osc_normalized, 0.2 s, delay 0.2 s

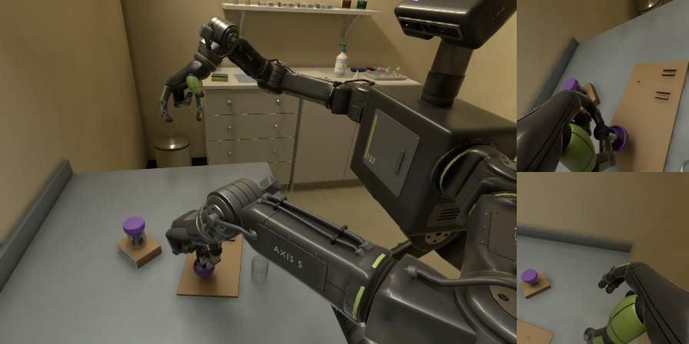R 547 -198 995, 1 43 -90, 97 -23 -10, 62, tips 15 8 124, 24 86 125, 6 86 125, -10 40 66, -21 39 59. L 517 111 831, 1 -4 -100, -63 78 -3, 8, tips 18 -31 106, 19 -62 108, 6 -45 63, -10 -43 56, -22 -42 51. Base. Camera 500 518 1272, -18 -83 -53, -98 18 5

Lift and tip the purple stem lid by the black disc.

[-0.025, 0.064, 0.077, 0.497, 0.201, -0.242, -0.17, 0.000, -0.021, 0.003, 0.000, 0.011, 0.000, 0.000, 0.003, 0.003, 0.000, 0.003, 0.007, 0.000, 0.000, 0.000, -0.013, -0.002, 0.137, -0.104, 0.113, 0.068, 1.00, 0.000, 0.000, 0.000, 0.000, 0.000, 0.000, 0.000, 0.000, 0.000, 0.000, 0.000, 0.000, 0.000, 0.000, 0.000, 0.000, 0.000, 0.000]
